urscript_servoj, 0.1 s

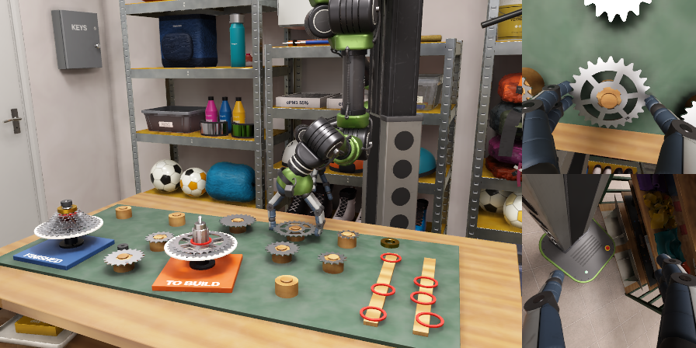R joints 2 -48 121 0 -100 -62, 91 -143 844, -4 57 -82, 63 65 42, 126, tips 0 -75 146, 12 74 147, -12 74 147. L joints 63 -12 120 40 -102 104, 275 460 940, -1 0 -100, 92 -39 -1, 101, tips 0 60 145, 12 -59 146, -12 -59 147. Torso joints 728. Base. Camera 427 1541 1352, -6 -97 -24, -100 7 -2
servoj([0.0371, -0.8352, 2.1199, -0.0039, -1.7366, -1.0791]) # right
rq_move(0) # right
set_thumb([0.000, -0.075, 0.146]) # right
set_index([0.012, 0.074, 0.147]) # right
set_middle([-0.012, 0.074, 0.147]) # right
servoj([1.1074, -0.2080, 2.0914, 0.7009, -1.7731, 1.8196]) # left
rq_move(50) # left
set_thumb([0.000, 0.060, 0.145]) # left
set_index([0.012, -0.059, 0.146]) # left
set_middle([-0.012, -0.059, 0.147]) # left
set_torso([0.728])
set_base([0.000, 0.000, 0.0000])

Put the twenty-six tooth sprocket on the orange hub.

servoj([0.0383, -0.8352, 2.1198, -0.0041, -1.7365, -1.0803]) # right
servoj([1.1090, -0.2073, 2.1108, 0.7039, -1.7892, 1.8315]) # left
rq_move(80) # left
set_thumb([0.000, 0.053, 0.146]) # left
set_index([0.012, -0.051, 0.147]) # left
set_middle([-0.012, -0.053, 0.148]) # left
set_base([0.000, 0.000, 0.0001])
